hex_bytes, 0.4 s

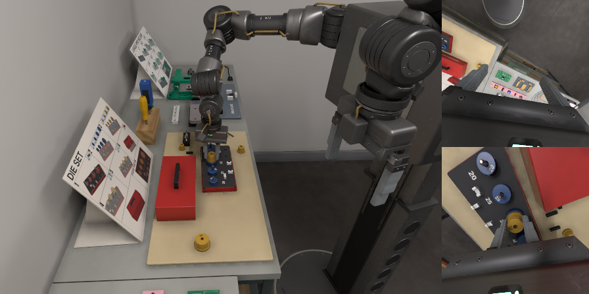R -21 688 889, 0 100 1, -99 0 13, 30. L 229 334 388, 0 100 0, 32 0 -95, 110. Base. Camera 755, 1 59 81, 100 -2 0

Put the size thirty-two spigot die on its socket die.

800802809800800800A33800800800800800800000800800800
